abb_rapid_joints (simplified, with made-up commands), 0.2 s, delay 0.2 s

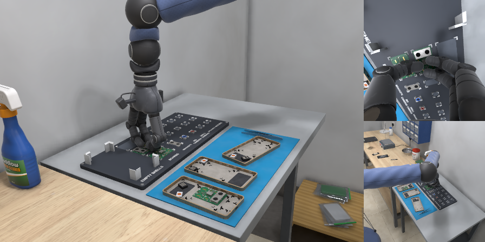R joints 97 16 -109 80 -71 8 164, 876 -12 16, 4 3 -100, 99 -17 3, 1, tips 0 -13 159, 15 12 161, -15 9 159. Torso joints 690. Base. Camera 231 508 407, 65 -67 -36, -73 -69 -4
MoveAbsJ [96.8,16.4,-109.4,80.4,-71.1,8.0,164.3], v10, fine, tool0;
g_MoveTo 0.9;
Set_thumb [0.0,-13.0,159.0];
Set_index [15.2,12.0,161.0];
Set_middle [-15.2,8.7,159.3];
Set_torso [689.8];
Set_base [0.0,0.0,0.0];

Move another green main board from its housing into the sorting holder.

MoveAbsJ [96.7,16.4,-109.5,80.4,-71.0,7.8,164.3], v10, fine, tool0;
g_MoveTo 5.0;
Set_thumb [0.0,-15.8,158.7];
Set_index [15.2,14.4,160.9];
Set_middle [-15.2,11.7,159.3];
